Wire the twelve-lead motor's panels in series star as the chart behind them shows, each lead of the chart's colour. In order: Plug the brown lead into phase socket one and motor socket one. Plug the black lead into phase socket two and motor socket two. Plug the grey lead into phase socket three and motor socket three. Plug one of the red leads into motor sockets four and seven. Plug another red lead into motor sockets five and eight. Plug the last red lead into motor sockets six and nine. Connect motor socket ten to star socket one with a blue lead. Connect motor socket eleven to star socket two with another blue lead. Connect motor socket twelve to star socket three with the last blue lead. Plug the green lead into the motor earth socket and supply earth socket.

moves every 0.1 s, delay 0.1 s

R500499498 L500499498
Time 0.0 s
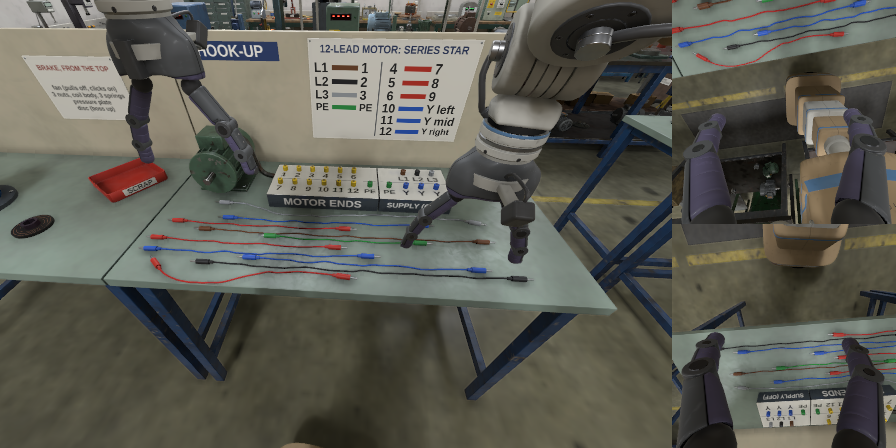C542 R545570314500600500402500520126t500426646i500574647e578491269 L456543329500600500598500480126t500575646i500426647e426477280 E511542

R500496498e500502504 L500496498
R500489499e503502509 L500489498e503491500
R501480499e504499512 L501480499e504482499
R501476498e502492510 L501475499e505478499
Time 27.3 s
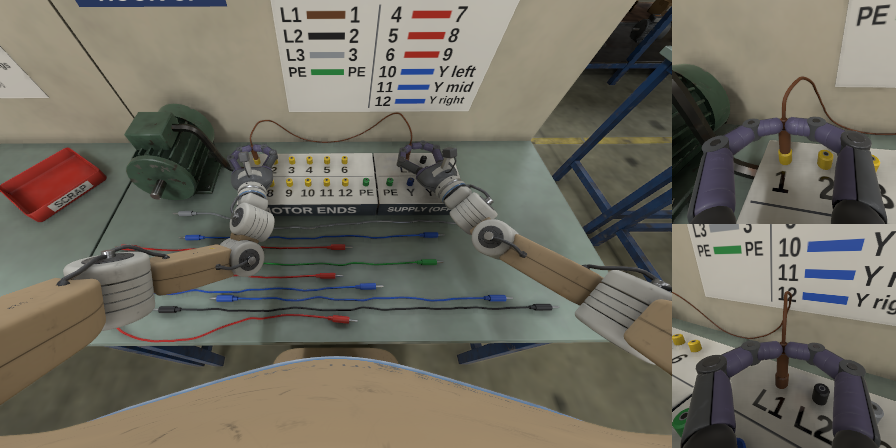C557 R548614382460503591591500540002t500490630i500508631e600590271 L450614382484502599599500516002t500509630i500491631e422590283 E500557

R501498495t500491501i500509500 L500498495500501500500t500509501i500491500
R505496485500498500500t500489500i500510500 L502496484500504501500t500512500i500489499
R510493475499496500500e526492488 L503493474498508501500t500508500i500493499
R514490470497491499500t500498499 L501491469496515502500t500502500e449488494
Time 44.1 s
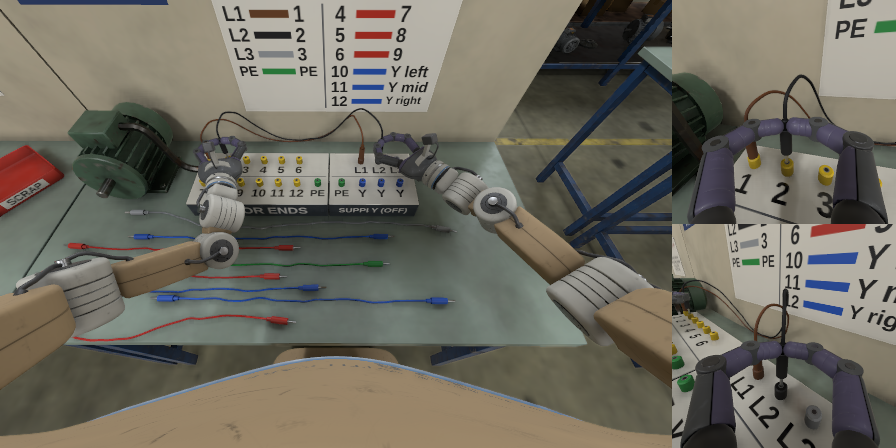C557 R529611381434503575575501566001t500490630i500507632e591590275 L431611383476503597597500524002t500511629i500492630e412590279 E500557

R501506498 L500507497
R501508498t500509495i500486491 L501508497
R501509498t500510494i500484489 L500508498t500492495i500511494e505500501
R500510498t500509495i500486491 L500509499t500493495i500510494
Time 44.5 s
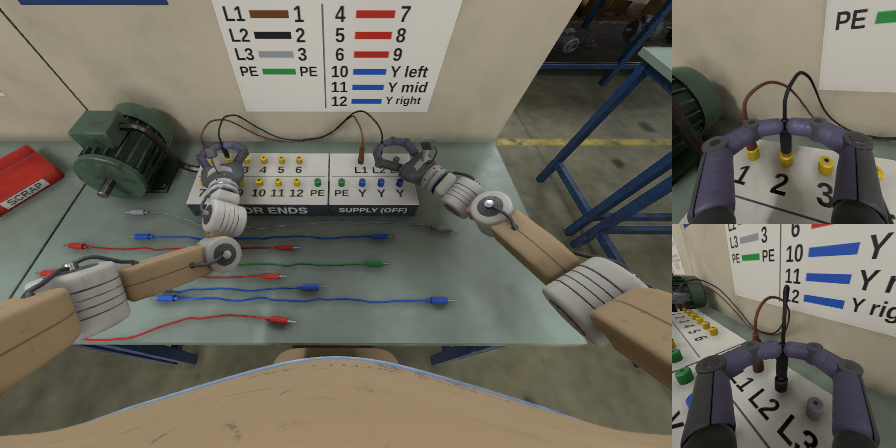C557 R530613381434502575575501566001t500490630i500507632e589591276 L432614383476502597597500524002t500511629i500492630e414591279 E500557

R500511498t500510494i500484489 L500510499t500492495i500512493
R500509499t500511493i500482487 L500508499t500490494i500514491
Rt500513491i500480485 L500507498499501500500t500489493i500517489
Rt500514490i500478483 Lt500488492i500519486
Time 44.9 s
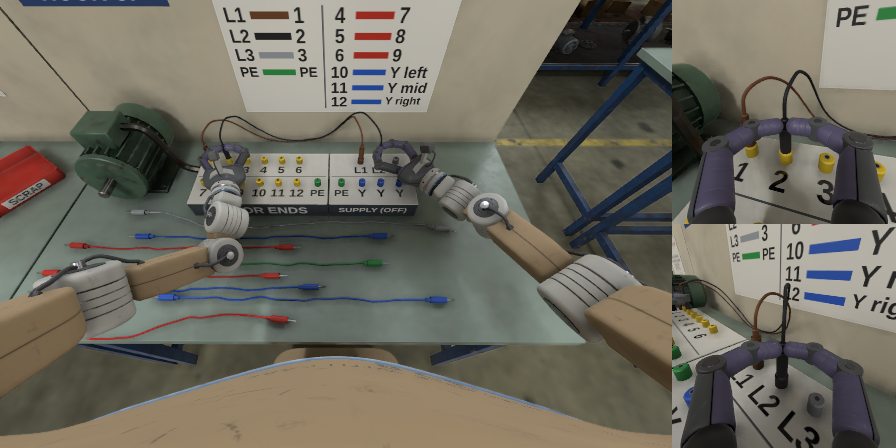C557 R530615382434501575575501566001t500490630i500507632e588591278 L431615384476501597597499524002t500510629i500491631e415591280 E500557

Rt500515489i500476481 Lt500487491i500521484
R500507499t500512493i500481487 Lt500490494i500516489
R500503499t500504498i500493496 L499503499t500497498i500506497
R500499499t500499500i500501500 L499499499t500501500i500499500
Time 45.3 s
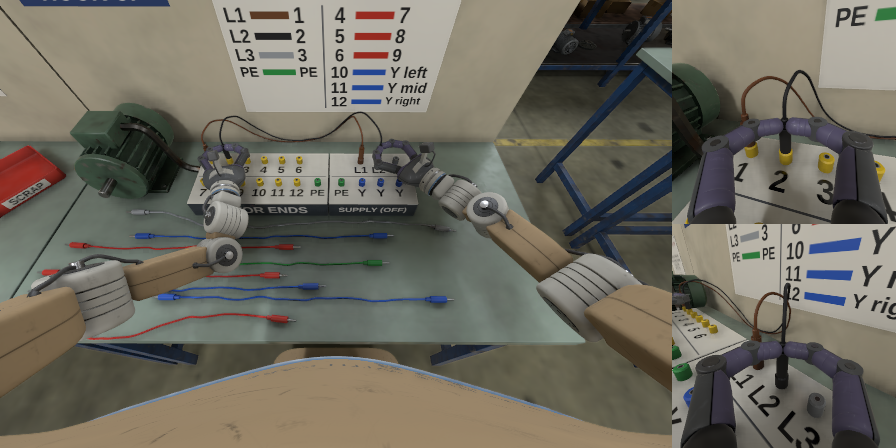C557 R529615382434502575575501566001t500490630i500507632e588591278 L431615384476502597597499524002t500510630i500491631e415591280 E500557

R500498499t500496500i500503500 L499498499t500504500i500497500
R501498497t500495500i500506500 L500498497t500506500i500494500
R508496489498497500500t500488501i500514499 L503496487499502503500t500511502i500488500
R515494481496494501500t500488501i500511499 L505494475497504506500t500510501i500491500
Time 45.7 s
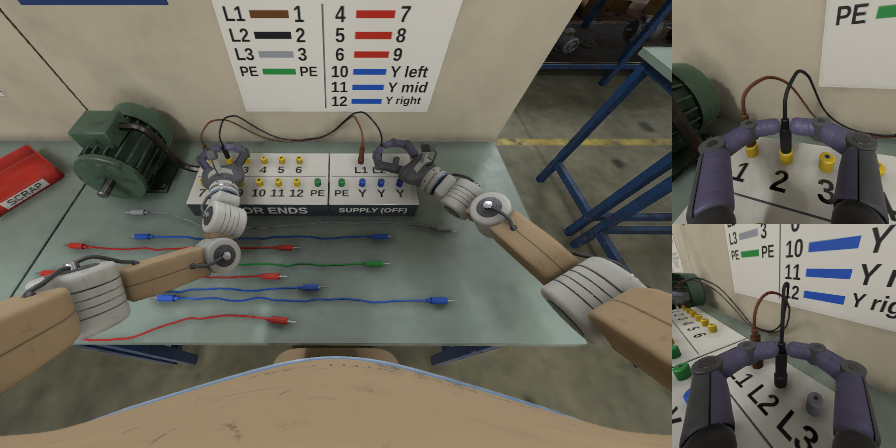C557 R531614379433504574575502567013t500483631i500513632e591591274 L432615381477503597597502523014t500517630i500486631e412591277 E500557

R518491477493489501500t500496499i500506499 L504490470495509512500t500504500i500495500e465492491
R518491476489484501500t500502499 L501490469493513517500t500499499e454484491
R515493478488481500500 L497492472493516520500t500498500
R514494480489481499500 L494493474493518521500
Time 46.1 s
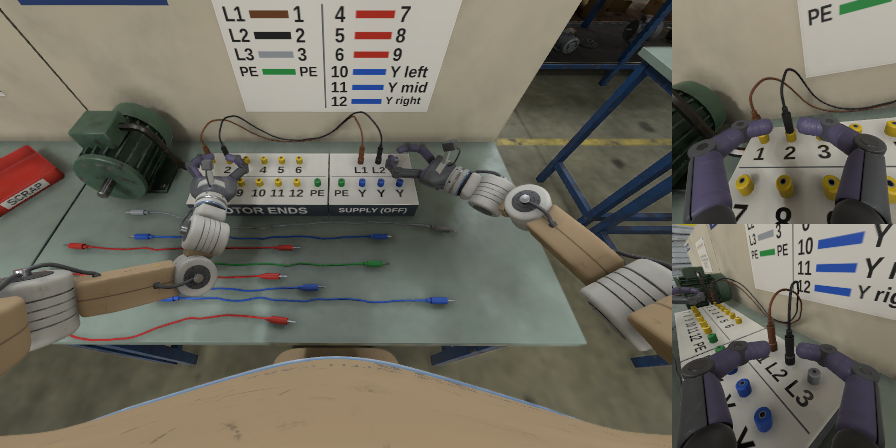C557 R538612370420512559560512579023t500480630i500519631e603585275 L433612369492509599597524505023t500520630i500481631e395586273 E500557

R512495481490482498500 L491493476494519522500
R511497481491483498500 L488494476494519522500
R510498480492483497500 L485496476495519522500
R510499480493484496500 L482498476496520522500t500506500i500494500
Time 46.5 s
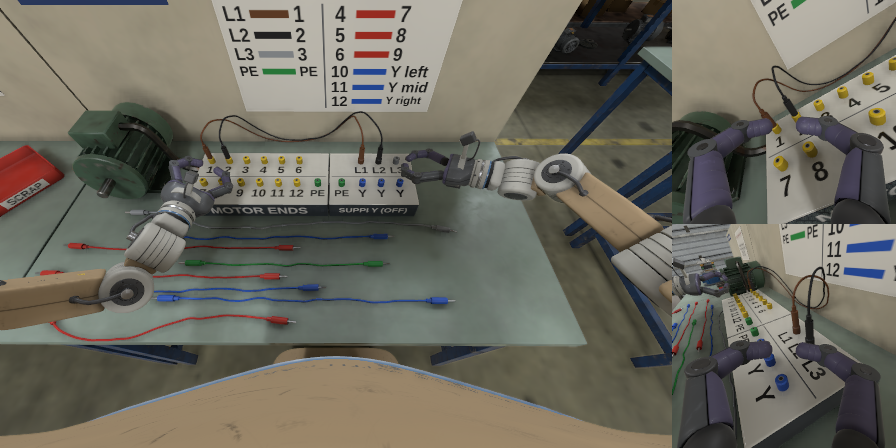C557 R542612362409521536540522589022t500480630i500519631e607573283 L429610359514518597582552478022t500520630i500481631e376572266 E500557

R510501481495485496500 L480499477497520521500t500511501i500489500
R510502480496486495500 L478499477497519522500
R510502480497486494500 L475501477497519522500i500494500
R510503480497486492500 L473501479498519522500t500501500
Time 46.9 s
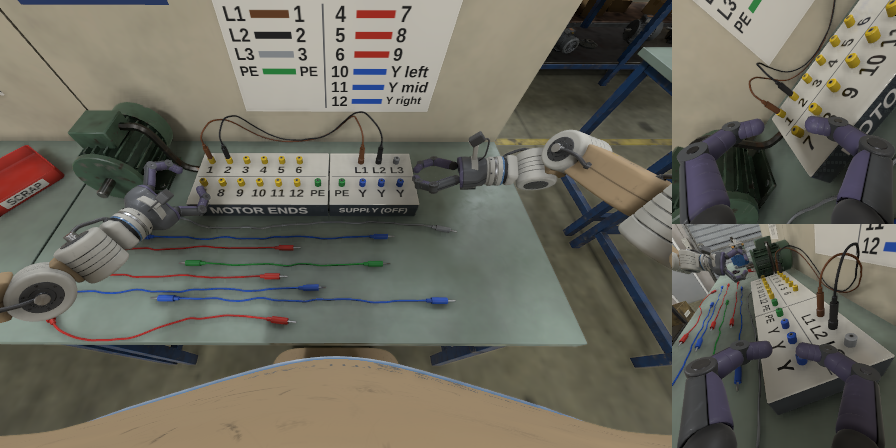C557 R546614354405529515523526594022t500480630i500519631e604563291 L420611350532529590554573457043t500530631i500471631e364557256 E500557

R511503480498487490500 L470503482499520522500t500500499
R512505479499487489500 L466503484499519522500
R513507479500487486500 L461504488500518522500
R513507480501488482500 L457505494500518523500
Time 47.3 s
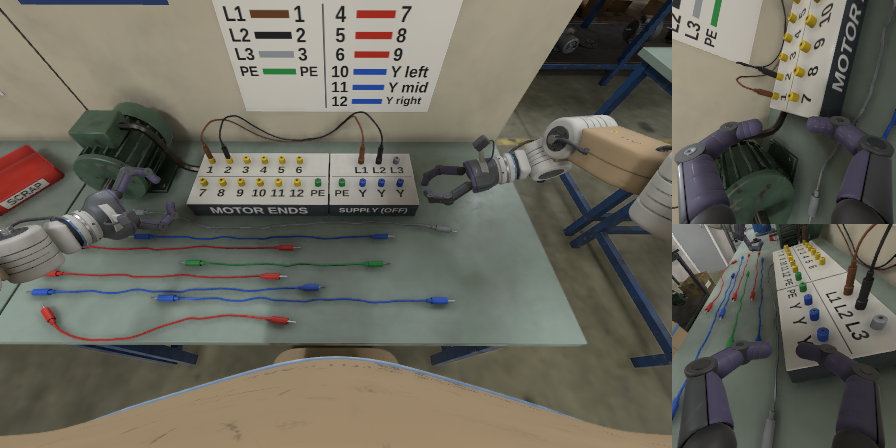C557 R551617345410544498510525596022t500480630i500519631e603556295 L407613343544542580515584448043t500530630i500471631e359546248 E500557

R514508481503491477500 L455507500500518523500
R513508483504493474500 L457507505501517523500
R512506486505496474500e520483492 L463507508501517523500
R509506489504499476500 L470507509501517524500
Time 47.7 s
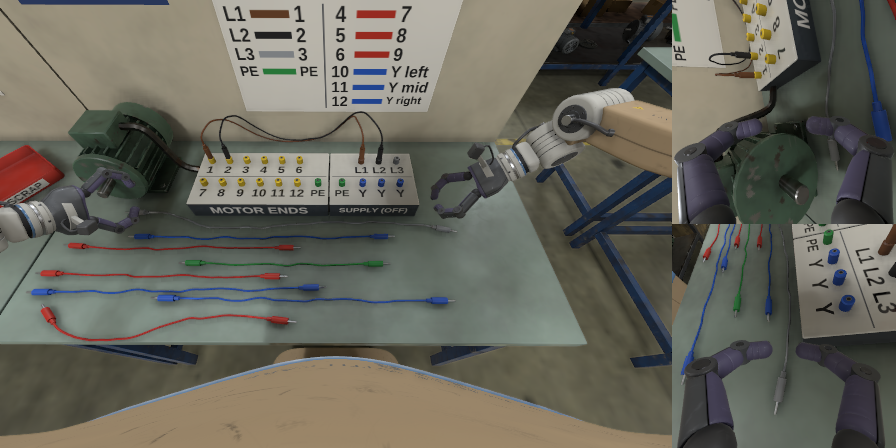C557 R557621339431572492507518598022t500480630i500519631e611548292 L389617345547556569474583451043t500530630i500471631e359544249 E500557

R507505492504502479500 L478506509502516524500
R505505495503503482500 L484506507502515525500e504496520
R504504496503503484500 L488506505502515525500
R503504497503503486500 L491505505502515526500
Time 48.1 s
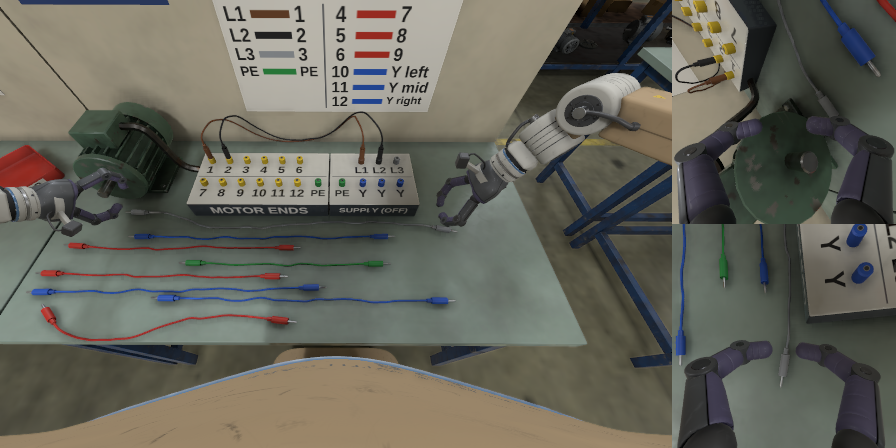C557 R560625337453588498515510598022t500480630i500519631e614545290 L381621348540568561437569464043t500530630i500471631e361543256 E500557

R502504497502503488500 L494506503502514525500
R502503497501503489500 L496504503503514525500
R502503497501503490500 L497504502503513525500
R502503498502503491500 L499504501503513526500
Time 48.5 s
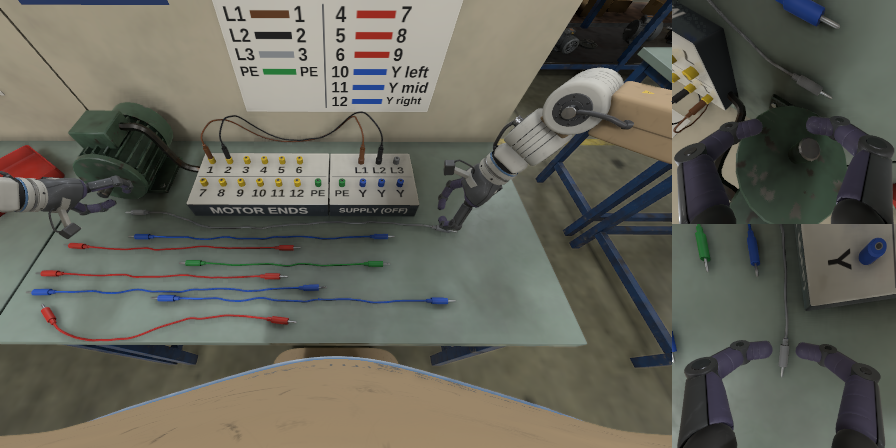C557 R561627336468595502521505598022t500480630i500519631e612544292 L378624350525578557411542482043t500530630i500471631e362542259 E500557

R501503499502503492500 L500504500503512526500
R501503498501503493500 L500504500503511525500
R501502498501503495500 L501503500502508521500
R500502499501502496500 L501502499502506517500
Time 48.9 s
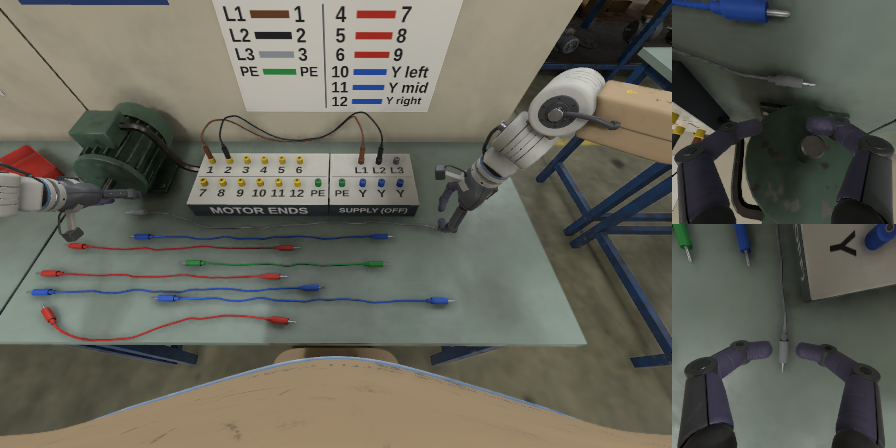C557 R561628336478597505525501597022t500480630i500519631e610544293 L377626350507581558400509499043t500530630i500471631e363541261 E500557

L502500499501504510500
hold
L501498499500500501500
L501498499
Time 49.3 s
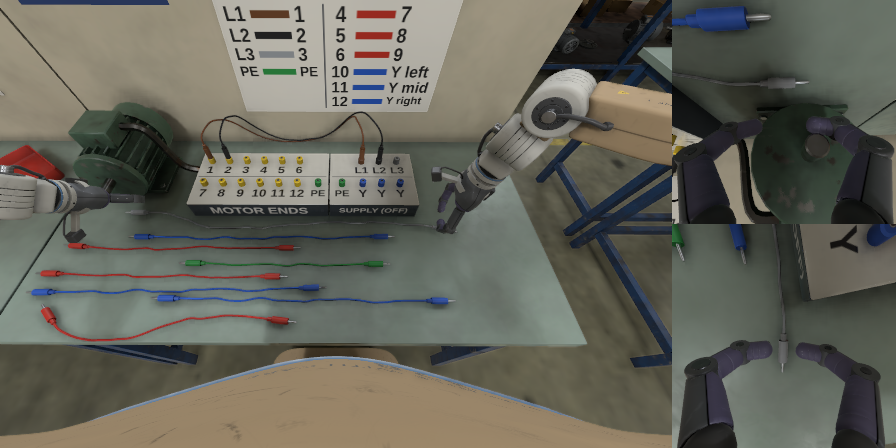C557 R561629336480598505526500597022t500480630i500519631e609544294 L377627350501581559400500502043t500530630i500471631e363542261 E500557

hold
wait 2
R502499498
R502500498 L502498499
hold
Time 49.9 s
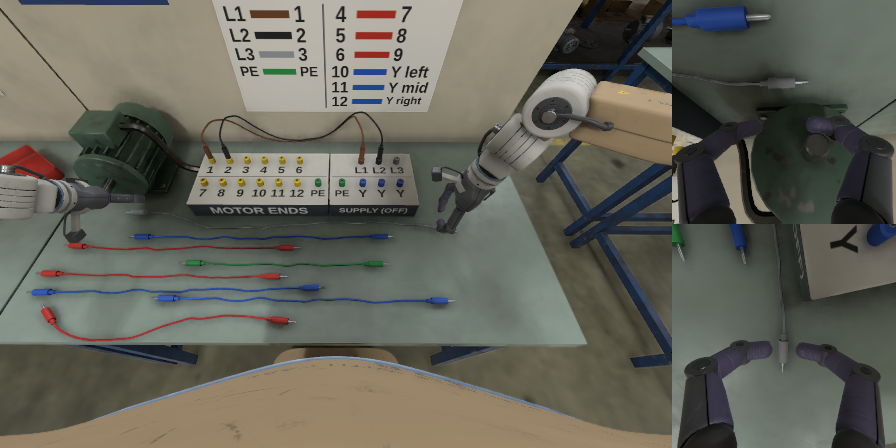C557 R562629336480598505526500597022t500480630i500519631e609544294 L377627350501581559400500502043t500530630i500471631e363542261 E500557

hold
hold
L501509500
L502520500
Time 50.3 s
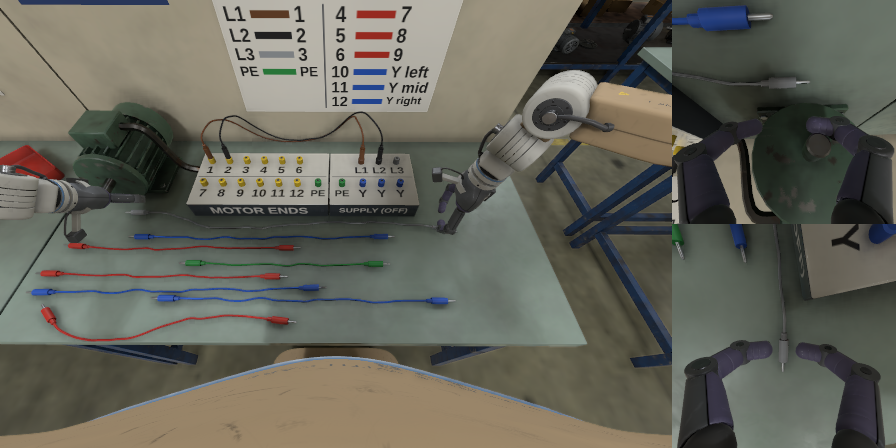C557 R562629336480598505526500597022t500480630i500519631e609545294 L377628351501581559400500502043t500530630i500471631e363542262 E500557

L502523500
L501521500500501500500t500494500i500505500
L501515499
L501510499i500505500
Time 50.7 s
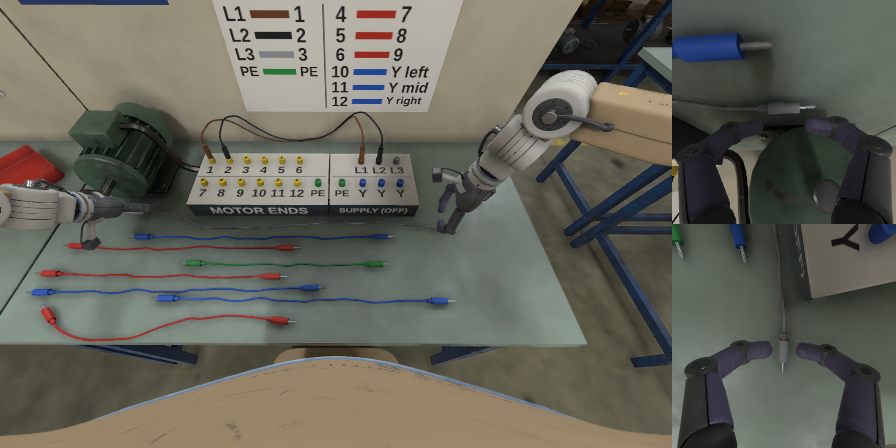C557 R562629336480598505526500597022t500480630i500519631e609545294 L377638351502581559400500503036t500526630i500474631e365546265 E500557

Lt500497500i500505500
Li500504501
L500501498t500498500i500503501
Lt500500499i500502500
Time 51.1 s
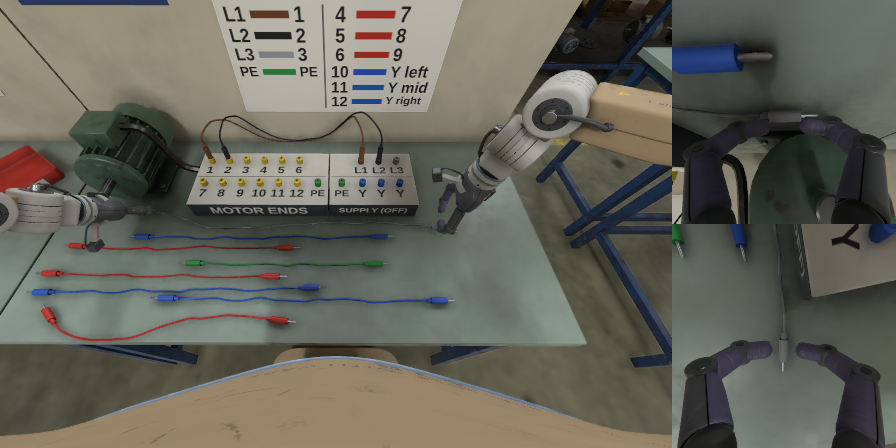C557 R562629336480598505526500597022t500480630i500519631e609545294 L377638351502581559400500503028t500524630i500479629e365547266 E500557

Lt500499498i500502499
L501500498t500497498i500505499
L504497498t500496499i500505499
L508493497t500495499i500506499
